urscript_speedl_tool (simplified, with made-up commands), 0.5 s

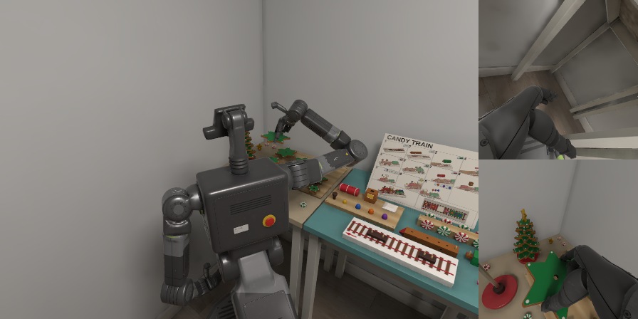R 155 568 1240, -41 91 6, 13 0 99, 62, tips 16 -5 125, 15 98 126, 6 45 63, -10 43 56, -22 42 51. L -80 1177 915, 96 23 15, 22 -33 -92, 96, tips 15 12 123, 21 -106 124, 4 -106 125, -13 -107 122, -28 -104 102. Base. Camera 1670, -3 49 87, 100 6 0

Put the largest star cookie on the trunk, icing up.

right: speedl(in_tool([0.229, -0.033, 0.061, 0.24, 0.00, -0.52]), a=5)
right: rq_move(131)
right: set_thumb([0.000, 0.000, 0.000])
right: set_index([0.000, 0.000, 0.000])
right: set_middle([0.000, 0.000, 0.000])
right: set_ring([0.000, 0.000, 0.000])
right: set_little([0.000, 0.000, 0.000])
left: speedl(in_tool([0.000, -0.001, 0.000, 0.00, 0.00, 0.00]), a=5)
left: rq_move(0)
left: set_thumb([0.000, 0.000, 0.000])
left: set_index([0.000, 0.000, 0.000])
left: set_middle([0.000, 0.000, 0.000])
left: set_ring([0.000, 0.000, 0.000])
left: set_little([0.000, 0.000, 0.000])
set_base([0.000, 0.000, 0.000])
